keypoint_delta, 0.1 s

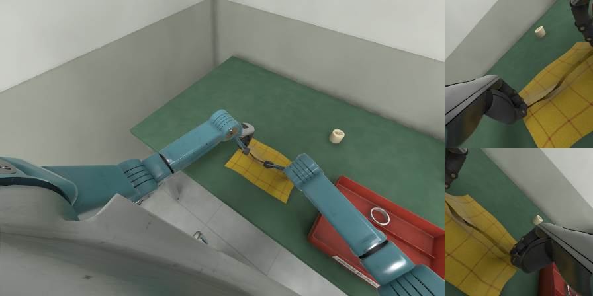R 244 615 328, 0 100 0, 62 0 79, 0, tips 15 40 123, 24 52 126, 6 59 124. L 81 615 457, 0 100 0, -62 0 -78, 0, tips 15 -40 123, 21 -48 125, 4 -50 124. Base. Camera 676, 0 81 59, 100 0 0

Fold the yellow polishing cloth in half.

R501498500502499504497499497t501506498i498493497m500499499 L500497500500501500500501500t501494498i499505498m500502499 B500500500
